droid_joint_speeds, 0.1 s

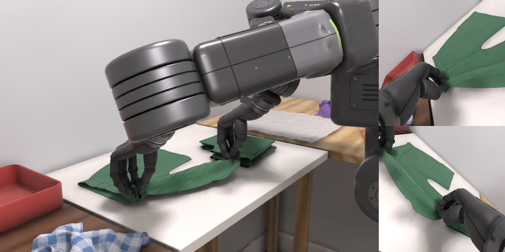R joints 94 8 -116 128 -134 94 -46, 328 -3 55, 0 0 -100, 99 -13 0, 0, tips 17 51 120, 25 55 125, 4 58 125, -12 51 122, -28 54 109. L joints 75 65 -97 125 34 -58 70, 427 234 37, 0 0 -100, -99 12 0, 0, tips 17 -48 120, 24 -61 126, 4 -58 125, -12 -53 122, -27 -55 109. Torso joints 269. Base. Camera -96 897 408, 50 -82 -27, -86 -52 -1

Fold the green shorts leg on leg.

[0.10, 0.16, 0.11, -0.04, 0.18, -0.17, -0.22, 1.00, 0.000, 0.000, 0.000, 0.000, 0.000, 0.000, 0.000, 0.000, 0.000, 0.000, 0.000, 0.000, 0.000, 0.000, 0.000, 0.09, -0.09, 0.02, -0.06, 0.17, -0.12, -0.10, 1.00, 0.000, 0.000, 0.000, 0.000, 0.000, 0.000, 0.000, 0.000, 0.000, 0.000, 0.000, 0.000, 0.000, 0.000, 0.000, 0.000, 0.000, 0.000, 0.00]
